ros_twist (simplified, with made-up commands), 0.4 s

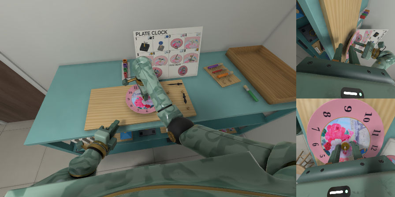R 499 -39 63, 0 -1 -100, 95 30 -1, 35. L 341 110 79, 82 -37 -44, 40 -19 90, 20. Base. Head -8 56. Camera 130 -10 581, 56 -8 -83, -14 -99 0

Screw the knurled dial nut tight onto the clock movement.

right_twist: {linear: {x: 0.001, y: 0.002, z: -0.001}, angular: {x: -0.01, y: 0.01, z: 0.30}}
right_gripper: {position: 0.040}
left_twist: {linear: {x: 0.000, y: 0.000, z: 0.000}, angular: {x: 0.00, y: 0.00, z: 0.00}}
left_gripper: {position: 0.020}
cmd_vel: {linear: {x: 0.000, y: 0.000}, angular: {z: 0.000}}
head: {pan: 0.00, tilt: 0.00}
